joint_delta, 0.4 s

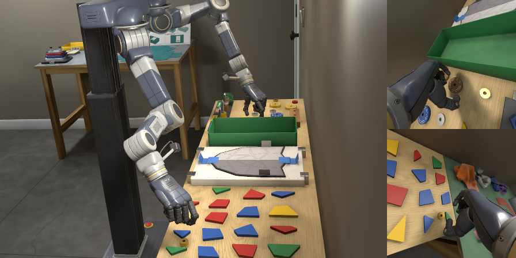R joints 55 45 43 58 2 -73 -59, 299 -718 73, 0 0 -100, 81 -58 0, 24, tips 16 20 106, 17 74 108, 6 44 74, -10 40 66, -22 39 60. L joints 34 90 -138 91 53 -6 49, 478 108 57, -5 -6 -100, -71 70 -1, 41, tips 15 -8 117, 14 -85 118, 7 -43 74, -9 -40 66, -21 -39 60. Torso joints 649. Base. Camera 537 -1763 775, -16 91 -38, 99 14 -8

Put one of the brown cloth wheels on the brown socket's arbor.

R500500500501501499499501t500500501i500500500m500500500l500500500 L424494431414542576513499t500500500m500500500r500500500l501500500 B500500500
